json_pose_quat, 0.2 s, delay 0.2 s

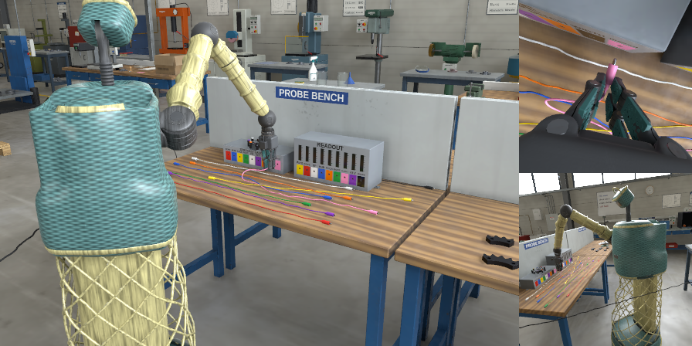R 591 -616 67, 4 -4 -100, -67 -74 0, 13. Base. Camera -1618 -339 774, 94 -10 -32, -11 -99 -2
{"arm": {"position": [0.591, -0.616, 0.067], "rotation": [0.012, 0.932, -0.361, 0.028], "gripper": 0.013}, "base": [0.000, 0.000, 0.000]}

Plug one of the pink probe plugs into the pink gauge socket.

{"arm": {"position": [0.590, -0.615, 0.061], "rotation": [0.013, 0.932, -0.360, 0.029], "gripper": 0.000}}
